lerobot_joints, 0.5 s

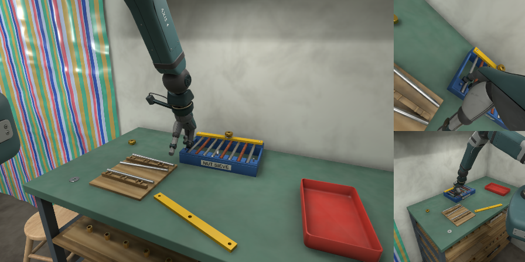R joints 24 61 88 13 -2, 580 -220 57, -31 12 -94, 87 -37 -34, 74, tips 15 -12 123, 20 110 122, 6 44 74. Torso joints 765. Base. Camera -113 -331 393, 93 8 -36, 9 -100 0
{"j1.pos": 24.4, "j2.pos": 61.3, "j3.pos": 88.4, "j4.pos": 13.0, "j5.pos": -1.6, "grip.pos": 77, "thumb_x.pos": 15.4, "thumb_y.pos": -11.9, "thumb_z.pos": 123.1, "index_x.pos": 19.6, "index_y.pos": 110.0, "index_z.pos": 122.4, "middle_x.pos": 6.1, "middle_y.pos": 43.7, "middle_z.pos": 74.0, "t1.pos": 765.4, "forward.pos": 0.0, "left.pos": 0.0, "turn_left.pos": 0.0}

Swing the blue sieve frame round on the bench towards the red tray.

{"j1.pos": 30.0, "j2.pos": 58.0, "j3.pos": 96.7, "j4.pos": 8.2, "j5.pos": -1.7, "grip.pos": 73, "thumb_x.pos": 15.4, "thumb_y.pos": -11.2, "thumb_z.pos": 123.6, "index_x.pos": 13.7, "index_y.pos": 100.7, "index_z.pos": 125.3, "middle_x.pos": 6.1, "middle_y.pos": 43.7, "middle_z.pos": 74.1, "t1.pos": 765.3, "forward.pos": 0.0, "left.pos": 0.0, "turn_left.pos": 0.0}
